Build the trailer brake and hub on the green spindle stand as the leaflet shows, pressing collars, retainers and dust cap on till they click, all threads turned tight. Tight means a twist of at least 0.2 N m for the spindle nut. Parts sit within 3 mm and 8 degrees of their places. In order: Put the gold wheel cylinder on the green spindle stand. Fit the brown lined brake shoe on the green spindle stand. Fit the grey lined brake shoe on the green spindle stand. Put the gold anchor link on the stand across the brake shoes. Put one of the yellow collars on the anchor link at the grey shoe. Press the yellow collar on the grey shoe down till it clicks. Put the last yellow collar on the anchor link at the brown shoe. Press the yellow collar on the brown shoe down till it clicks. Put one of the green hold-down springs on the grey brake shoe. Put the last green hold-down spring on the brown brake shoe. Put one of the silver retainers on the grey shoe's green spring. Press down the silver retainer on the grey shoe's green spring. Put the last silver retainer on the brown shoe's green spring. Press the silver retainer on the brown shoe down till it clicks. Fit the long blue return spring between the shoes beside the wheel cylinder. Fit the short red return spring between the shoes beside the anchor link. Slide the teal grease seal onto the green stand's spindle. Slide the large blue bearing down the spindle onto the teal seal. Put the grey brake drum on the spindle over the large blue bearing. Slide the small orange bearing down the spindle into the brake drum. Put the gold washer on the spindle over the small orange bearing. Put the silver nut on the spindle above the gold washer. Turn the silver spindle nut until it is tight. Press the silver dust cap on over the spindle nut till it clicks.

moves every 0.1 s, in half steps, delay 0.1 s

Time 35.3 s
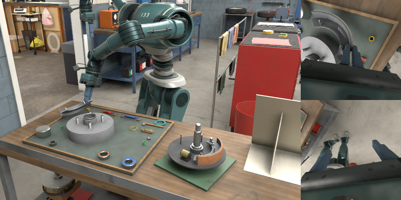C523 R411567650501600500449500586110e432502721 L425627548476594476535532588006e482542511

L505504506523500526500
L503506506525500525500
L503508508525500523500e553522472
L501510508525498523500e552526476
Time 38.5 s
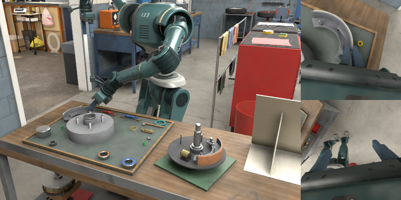C523 R411567650501600501449500586110e432502721 L426637552434573518527500596011e514564498

hold
L504490498
L510470497e507476493
L508460497500496498500e503466492
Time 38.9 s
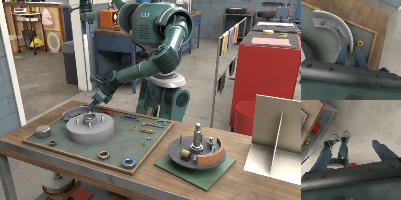C523 R411567650501600501449500586110e432502721 L427636552435573518527500596020e514564498

L500462496499490490500e486468498
L487474495498482478500e458468505
L475488497496472466500e425466517
L470498497497466460500e409468528
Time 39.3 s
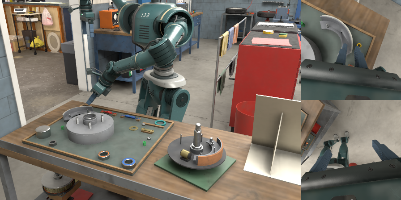C523 R411567650501600501449500586110e433503721 L426629551442581511517499599020e511557497

L470500497497464458500
L472498497499464456500
L472496499503464457500
L474496501507464459500
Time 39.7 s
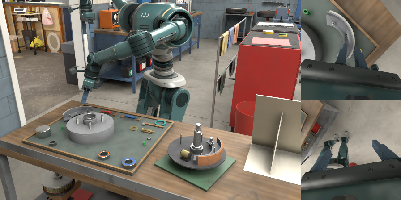C523 R411567650501600501449500586110e432502721 L419628550470595497489499599020e491551504

L476496503510464461500
L480502504508472467500
L486512504506482479500
L494514501503490490500
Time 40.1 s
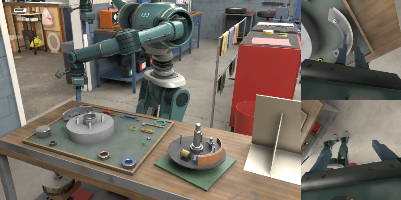C523 R411567650501600501449500586110e432502721 L414629551497600499466500594020e478551514

L498508500
hold
hold
L502522500
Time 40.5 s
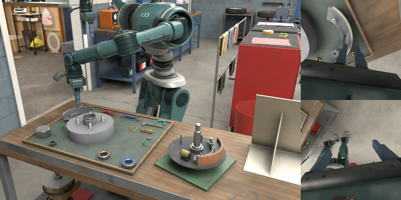C523 R411567650501600501449500586110e432502721 L414630551500600500463500593020e476553516

L506542499498502500500
L504544502
L500532500
L500516500
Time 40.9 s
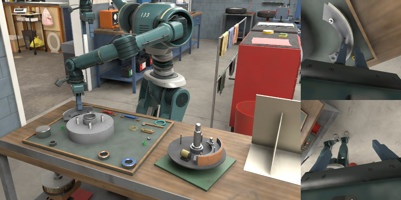C523 R411567650501600501449500586110e432502721 L414638551500600499464501593020e476556517

L500504500
L500500500
hold
L500500500500500500479
hold
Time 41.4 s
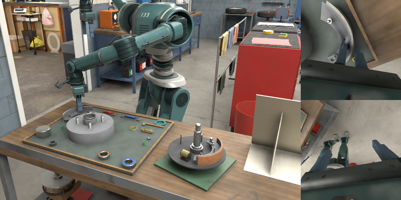C523 R411567650501600501449500586110e432502721 L414639551500600499464501593020e476557517

hold
hold
L500494500
L500468500
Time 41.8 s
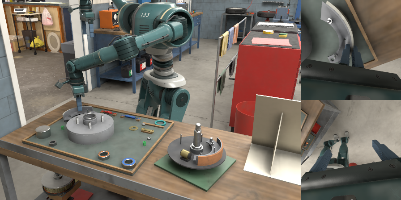C523 R411567650501600501449500586110e432502721 L414639551500600499464501593008e476557517

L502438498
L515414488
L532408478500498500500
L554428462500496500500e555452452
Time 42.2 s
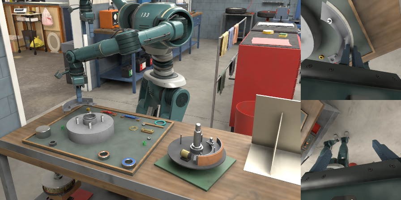C523 R411567650501600501449500586110e432502721 L417625549500600499464501593007e478551514

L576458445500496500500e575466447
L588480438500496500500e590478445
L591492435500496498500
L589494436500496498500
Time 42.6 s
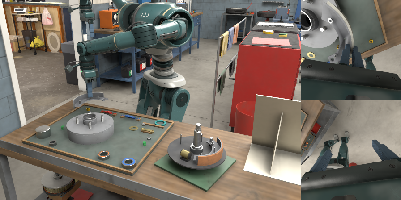C523 R411568650501600500449500586110e432502721 L433616538499600499461500592010e494543503

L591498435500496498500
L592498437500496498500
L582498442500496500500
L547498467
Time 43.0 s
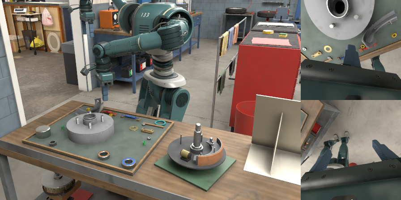C523 R411567650501600500449500586110e432502721 L453615523499600499458500591000e517543495

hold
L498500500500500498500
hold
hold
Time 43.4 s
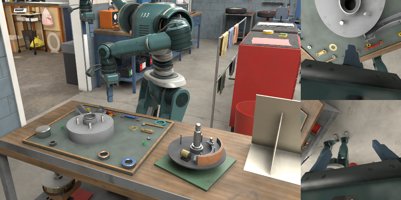C523 R411568650501600500449500586110e432502721 L457615521500600499457500591000e525543494

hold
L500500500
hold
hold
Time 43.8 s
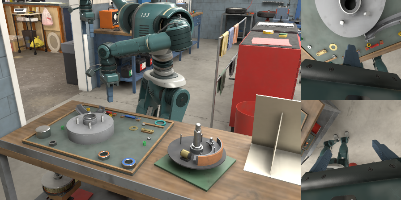C523 R411567650501600501449500586110e432502721 L457615521500600499457500590000e525543494

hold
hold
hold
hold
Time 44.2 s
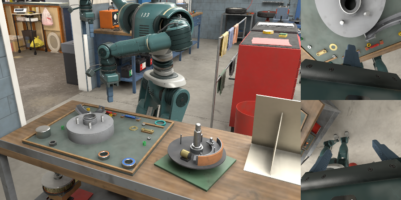C523 R411567650501600501449500586110e432502721 L457615521500600499457500590000e525543494

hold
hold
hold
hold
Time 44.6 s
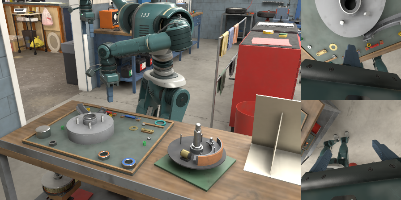C523 R411567650501600501449500586110e432502721 L457615521500600499457500590000e525543494

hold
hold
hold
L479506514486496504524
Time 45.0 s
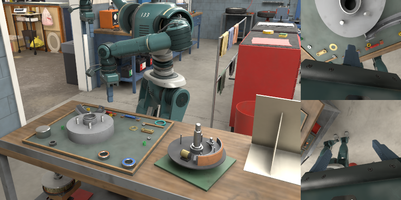C523 R411567650501600501449500586110e432502721 L457615521500600499457500590000e525543494

L459512531473490509500
L443516545463484512500
L431516550455482513500
L428516554451482514500
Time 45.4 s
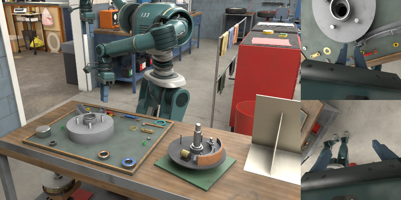C523 R411567650501600501449500586110e432502721 L447618528494597477449517584023e512543496

L430516554451480514500
L430514556451480510500e356522599
L432514558450482504500e365526620
L434514560449482498500e379530641
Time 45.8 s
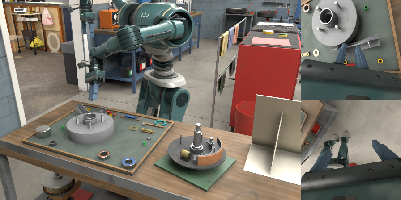C523 R411567650500600501449500586110e432502721 L432621540493581442436541565024e480547512

L438514559451482495500e399526654
L442514555453484497500e425536655
L449516548458484499500e457558638
L468528534474490499500e483562597
